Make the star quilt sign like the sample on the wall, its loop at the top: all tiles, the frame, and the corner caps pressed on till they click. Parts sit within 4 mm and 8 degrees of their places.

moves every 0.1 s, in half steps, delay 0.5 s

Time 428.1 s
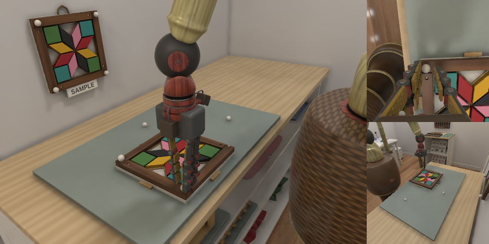C527 R496598376499600500420499560024e547436377

R464496606
R464496606
R462496608
R462498608
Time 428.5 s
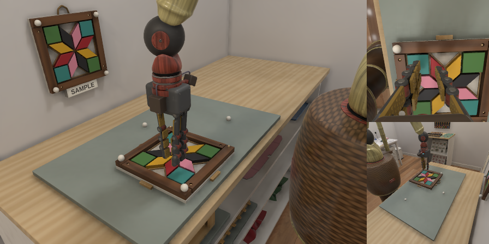C527 R488595396499600499420500560028e545437388

R462498606
R462498606
R462496606
R462496606
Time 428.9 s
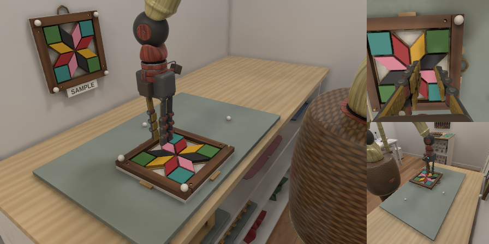C527 R480595420500600500420500560028e541441400

R465502600
R468512590
R478526566
R488536541
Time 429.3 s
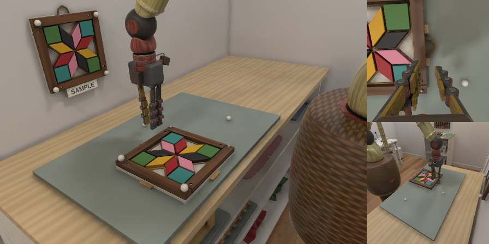C527 R471595443500600500420500560028e536448412

R495532518
R499520504
hold
R504500499
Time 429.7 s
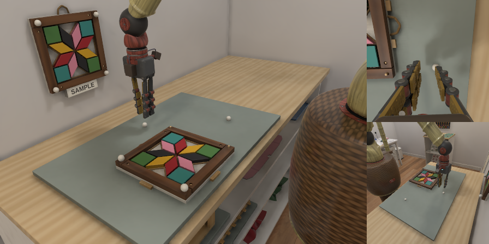C527 R464599462500600500420500560028e532458422

hold
hold
R502510500
R504524499
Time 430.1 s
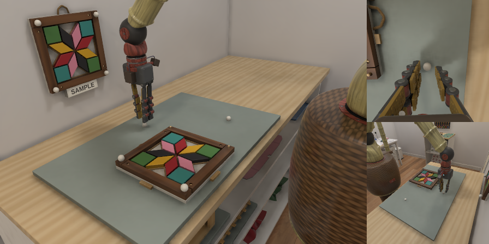C527 R463604465500600500420500560028e530462424

R504528499
R504520501
R504510501
hold
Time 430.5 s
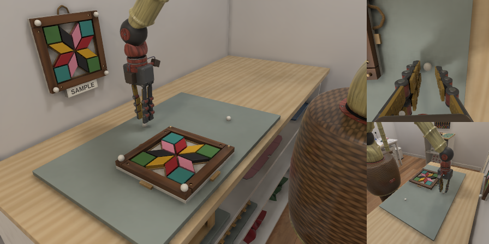C527 R463605465500600501420499560028e529463425

hold
R504496499500500502472
hold
R502496500500500500500
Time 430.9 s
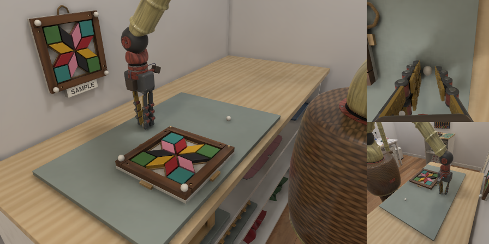C527 R464610465500600501420500560028e528466426

hold
hold
hold
hold
